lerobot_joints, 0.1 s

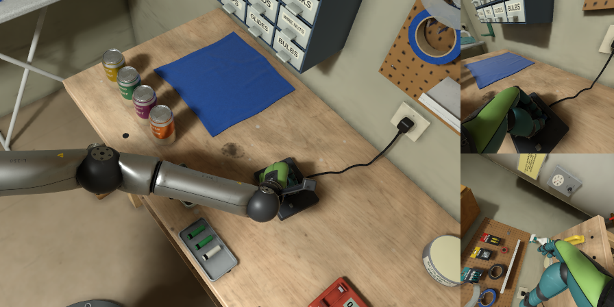R joints 14 22 18 142 20 -71 116, 505 -322 363, 85 51 14, 53 -81 -27, 96, tips 15 -12 123, 21 106 124, 4 106 125, -13 107 122, -28 104 102. L joints 73 -8 -79 29 20 -70 133, 802 41 56, 54 -17 -82, -32 -95 -2, 0, tips 15 -37 125, 16 -57 126, 6 -43 74, -10 -40 66, -22 -39 59. Camera 417 -272 941, 27 45 -85, 90 -44 5
{"right_j1.pos": 13.6, "right_j2.pos": 21.7, "right_j3.pos": 18.4, "right_j4.pos": 142.4, "right_j5.pos": 20.3, "right_j6.pos": -71.4, "right_j7.pos": 116.0, "right_grip.pos": 100, "right_thumb_x.pos": 14.9, "right_thumb_y.pos": -12.0, "right_thumb_z.pos": 123.1, "right_index_x.pos": 21.1, "right_index_y.pos": 105.6, "right_index_z.pos": 124.2, "right_middle_x.pos": 3.9, "right_middle_y.pos": 106.3, "right_middle_z.pos": 125.3, "right_ring_x.pos": -12.6, "right_ring_y.pos": 106.7, "right_ring_z.pos": 121.6, "right_little_x.pos": -28.2, "right_little_y.pos": 104.3, "right_little_z.pos": 102.2, "left_j1.pos": 72.8, "left_j2.pos": -7.8, "left_j3.pos": -79.3, "left_j4.pos": 29.1, "left_j5.pos": 20.3, "left_j6.pos": -70.4, "left_j7.pos": 132.9, "left_grip.pos": 0, "left_thumb_x.pos": 14.8, "left_thumb_y.pos": -37.1, "left_thumb_z.pos": 124.7, "left_index_x.pos": 15.8, "left_index_y.pos": -57.2, "left_index_z.pos": 126.0, "left_middle_x.pos": 6.1, "left_middle_y.pos": -43.5, "left_middle_z.pos": 74.1, "left_ring_x.pos": -9.7, "left_ring_y.pos": -40.4, "left_ring_z.pos": 65.7, "left_little_x.pos": -21.6, "left_little_y.pos": -38.6, "left_little_z.pos": 59.0}

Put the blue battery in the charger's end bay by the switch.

{"right_j1.pos": 13.6, "right_j2.pos": 21.7, "right_j3.pos": 18.4, "right_j4.pos": 142.4, "right_j5.pos": 20.3, "right_j6.pos": -71.4, "right_j7.pos": 116.0, "right_grip.pos": 100, "right_thumb_x.pos": 14.9, "right_thumb_y.pos": -12.0, "right_thumb_z.pos": 123.1, "right_index_x.pos": 21.1, "right_index_y.pos": 105.6, "right_index_z.pos": 124.2, "right_middle_x.pos": 3.9, "right_middle_y.pos": 106.3, "right_middle_z.pos": 125.3, "right_ring_x.pos": -12.6, "right_ring_y.pos": 106.7, "right_ring_z.pos": 121.6, "right_little_x.pos": -28.2, "right_little_y.pos": 104.3, "right_little_z.pos": 102.2, "left_j1.pos": 72.7, "left_j2.pos": -7.7, "left_j3.pos": -79.3, "left_j4.pos": 29.2, "left_j5.pos": 20.2, "left_j6.pos": -70.2, "left_j7.pos": 133.0, "left_grip.pos": 0, "left_thumb_x.pos": 15.5, "left_thumb_y.pos": -37.9, "left_thumb_z.pos": 124.0, "left_index_x.pos": 16.4, "left_index_y.pos": -56.2, "left_index_z.pos": 125.2, "left_middle_x.pos": 6.2, "left_middle_y.pos": -43.4, "left_middle_z.pos": 74.0, "left_ring_x.pos": -9.7, "left_ring_y.pos": -40.4, "left_ring_z.pos": 65.8, "left_little_x.pos": -21.4, "left_little_y.pos": -38.6, "left_little_z.pos": 59.0}
